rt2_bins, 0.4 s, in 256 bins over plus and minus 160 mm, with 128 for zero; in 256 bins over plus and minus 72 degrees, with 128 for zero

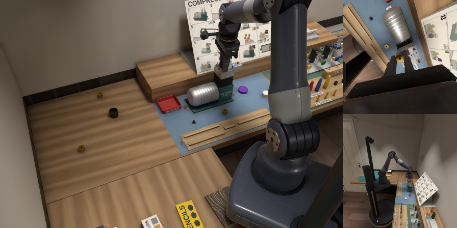R 372 -335 184, 0 -1 -100, 66 -75 1, 21. Base. Camera 79 685 964, 32 -63 -71, -89 -46 1

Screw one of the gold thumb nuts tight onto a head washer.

0 128 128 128 128 128 36 255 128 128 128
